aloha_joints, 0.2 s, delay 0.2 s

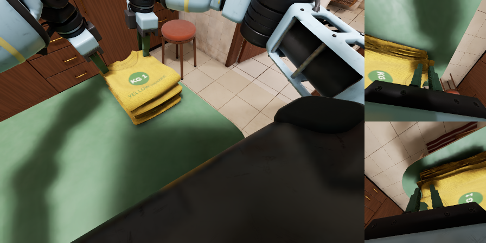R joints 125 22 -84 59 93 -89 -53, 673 -159 95, 7 15 -99, -100 0 -7, 24. L joints 124 0 -81 49 86 -88 -29, 656 -15 95, 11 -14 -98, 97 21 8, 16. Torso joints 330. Base. Head -30 58. Camera 198 -35 396, 46 -27 -85, -50 -87 0
[2.171, 0.003, -1.418, 0.857, 1.506, -1.533, -0.512, 0.14, 2.182, 0.387, -1.464, 1.028, 1.625, -1.549, -0.925, 0.22, 0.330, 0.000, 0.000, 0.000, -0.524, 1.011]

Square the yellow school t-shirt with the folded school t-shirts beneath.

[2.178, 0.010, -1.425, 0.880, 1.484, -1.520, -0.499, 0.29, 2.187, 0.398, -1.464, 1.057, 1.599, -1.522, -0.913, 0.29, 0.330, 0.000, 0.000, 0.000, -0.521, 1.011]
